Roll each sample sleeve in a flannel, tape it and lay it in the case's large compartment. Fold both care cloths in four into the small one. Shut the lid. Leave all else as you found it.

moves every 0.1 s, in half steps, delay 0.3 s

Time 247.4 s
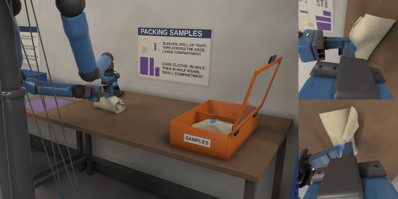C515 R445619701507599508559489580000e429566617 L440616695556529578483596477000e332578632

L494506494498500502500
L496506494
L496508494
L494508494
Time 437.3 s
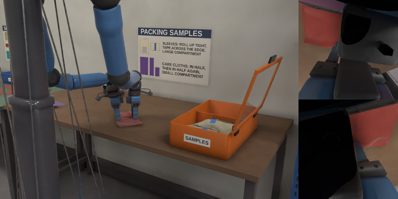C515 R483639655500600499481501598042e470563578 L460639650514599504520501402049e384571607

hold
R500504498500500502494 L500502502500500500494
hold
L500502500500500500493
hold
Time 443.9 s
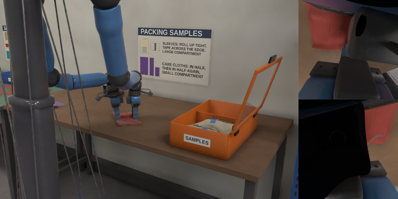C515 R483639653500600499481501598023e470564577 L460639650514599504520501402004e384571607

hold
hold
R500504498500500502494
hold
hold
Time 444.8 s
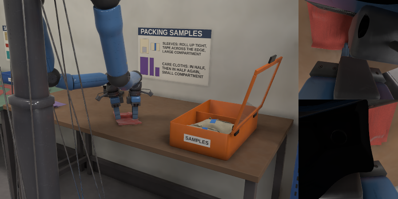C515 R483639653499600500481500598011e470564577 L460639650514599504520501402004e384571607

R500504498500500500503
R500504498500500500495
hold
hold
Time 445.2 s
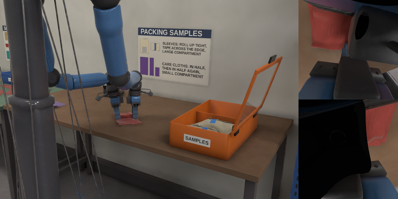C515 R483639653499600499481500598006e470564577 L460639650514599504520501402004e384571607

hold
hold
hold
hold
hold
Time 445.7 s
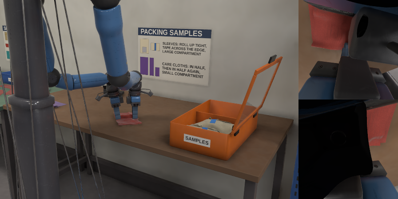C515 R483639653499600500481500598004e470564577 L460639650514599504520501402004e384571607

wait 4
R500490498 L500490500
R500478498 L500476500
R500470500 L500468500
R500468500 L498468500
R500468500 L498468498
R500468500 L500468498
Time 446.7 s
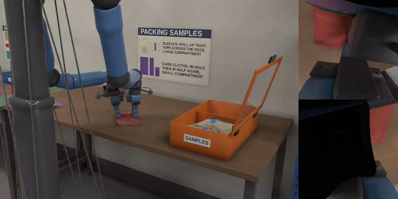C515 R483636653499600499481500598004e470564576 L460635650514599504520501402004e384571606

R500468500 L500470500
R500468500 L500470500
R500468500 L500468500
R500468500 L500468500
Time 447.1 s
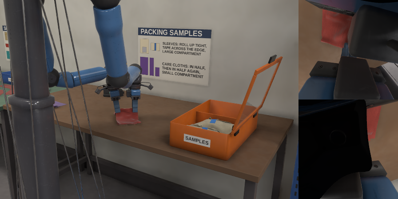C515 R483629653499600499481500598004e469565575 L460628650514599504520501402004e383571606

R500466500500502500500 L500466500502502500500
R500464502502502500500 L500464500
R500464502504504500500 L500464500502504502500
R500464500504504500500 L500462502504504502500
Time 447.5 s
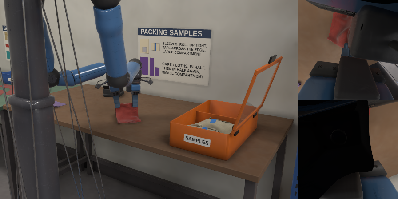C515 R483622653499600499481500598004e469565575 L460621650514599504520501402004e384571606

R500464500504504500500 L502462504504504500500
R502466498 L502466504504504500500
R502470498502502500500 L500470504
R502474500504506500500 L502472504504504500500
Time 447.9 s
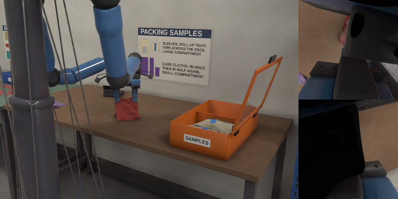C515 R483613654499600502484498599004e469565575 L460613651514599506518503402004e385571607

R504478500504514500500 L503478508504512500500
R506482500506520500500 L505482510506520500500
R510484503506524500500 L507484516506524500500
R512484505506526500500 L511484523506526500500
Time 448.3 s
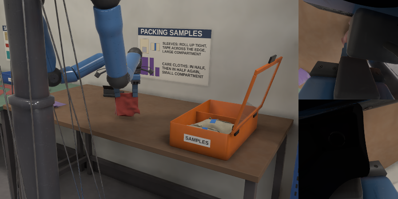C515 R484607654499600505488495599004e469565574 L460606652514599508514506401004e386570607

R512486505506524500500 L514484529506526500500
R514488507506524498500 L516486531506524500500
R513490509506526498500 L516488531506524500500
R511490509504524500500 L516490531506524500500
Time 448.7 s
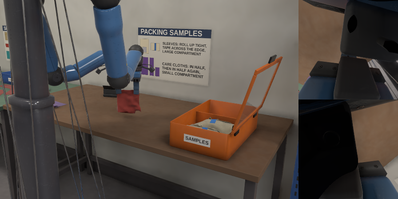C515 R486603654500600509506491599004e470565573 L462603656515598510495510401004e388570609

R509490511504524500500 L518490531506524498500
R511492513502524498500 L518492531504524498500
R511494515502522498500 L520492533502522498500
R513492519502522498500 L520492535502522500500
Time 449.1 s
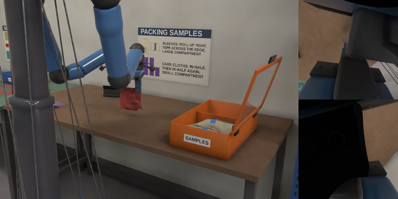C515 R489601656503599513525487596004e470565574 L466600663517598511477515404003e393568613

R515492521502522498500 L522492535502522500500
R517494521502522498500 L524494538502522498500
R517496523504522498500 L526494540504522498500
R515496521504522500500 L524494538504522500500
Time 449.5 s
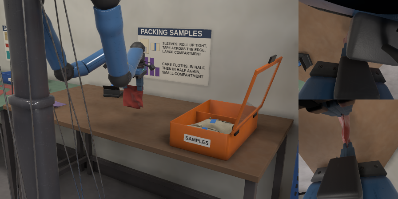C515 R492599660506599514541485590004e471564576 L470599671519598509460516410003e398566618

R509498513502514500500 L515496521
R504498504 L504498506500504498500
hold
hold
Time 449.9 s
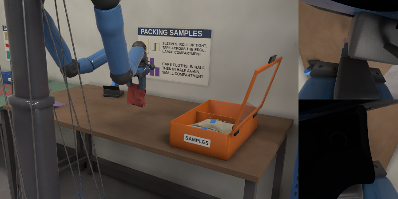C515 R495599665509599515555483582004e472562581 L476598679521597508446518418003e404563625

hold
hold
hold
hold
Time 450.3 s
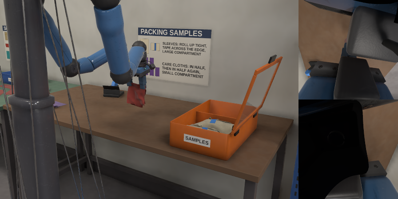C515 R495599665509599514555483582004e472562581 L476598679522597507446519418003e404562625

hold
hold
hold
hold
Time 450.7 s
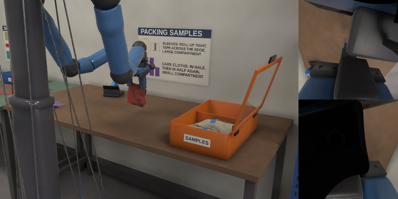C515 R495599665509599514555483582004e472562581 L476598679522597507446518418003e404562625

hold
hold
hold
hold
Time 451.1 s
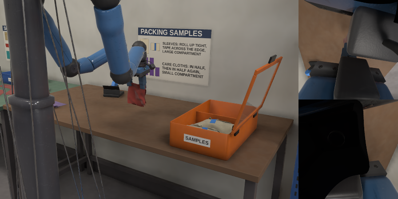C515 R495599665509599514555483582004e472562581 L476598679522597507446518418003e404562625

hold
hold
hold
hold
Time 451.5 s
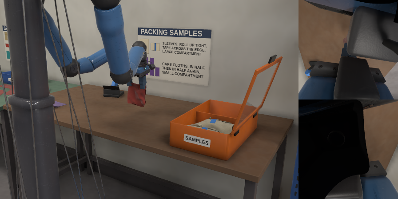C515 R495599665509599514555483582004e472562581 L476598679522597507446518418003e404562625

R525482516504500496500 L525482516506500496500
R550466531510500493500 L550464531512500493500
R560460536513500491500 L560458536512500493500
R562460536513500491500 L560458536512500493500
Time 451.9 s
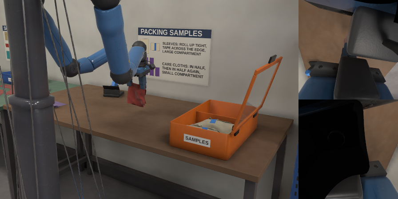C515 R496598665509598515555482582004e472562581 L476597679522597508446519418003e404562625

R560458536515500491500 L560456536515500491500
R558458536515500491500 L558456536515500491500
R558458536515500491500 L556456536515500491500
R554460533513502491500 L552460531513500491500
